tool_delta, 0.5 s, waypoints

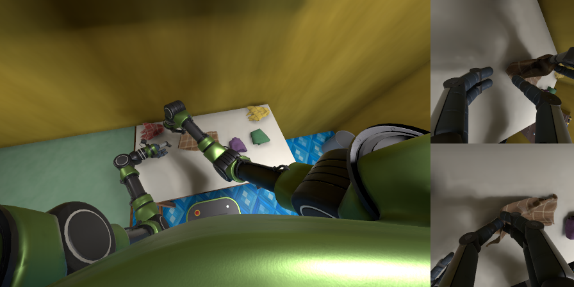R -201 742 461, 21 96 19, 96 -24 14, 0, tips 0 -6 146, 12 5 147, -12 4 148. L -289 779 361, 41 78 48, 66 -62 43, 32, tips 0 25 145, 12 -24 147, -12 -24 147. Base. Head -11 63. Camera 853, 0 89 45, 100 0 0

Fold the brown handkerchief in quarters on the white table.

R500506487511531501500t500513494i500489495m500489495 L500500500500500500501t500500500i500499500m500500500 B500500500 E500500
